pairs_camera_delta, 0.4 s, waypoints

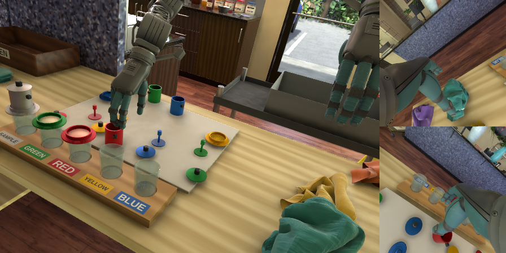R -151 -26 699, -16 86 49, -41 39 -82, 71, tips 15 4 124, 24 90 126, 6 90 126, -10 40 66. L 241 -41 452, -15 86 49, 44 -38 81, 96, tips 15 12 123, 21 -106 124, 4 -106 125, -13 -107 122. Camera 471, 15 -86 -49

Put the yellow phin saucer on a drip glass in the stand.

R: position x=+138 y=+5 z=+85 rotation rx=+1.1 ry=-5.3 rz=-3.1 grip=+1 thumb thumb_x=+0 thumb_y=+0 thumb_z=+0 index index_x=+0 index_y=+0 index_z=+0 middle middle_x=+0 middle_y=+1 middle_z=+0 ring ring_x=+0 ring_y=+0 ring_z=+0 | L: position x=+0 y=+0 z=+0 rotation rx=+0.0 ry=+0.0 rz=+0.0
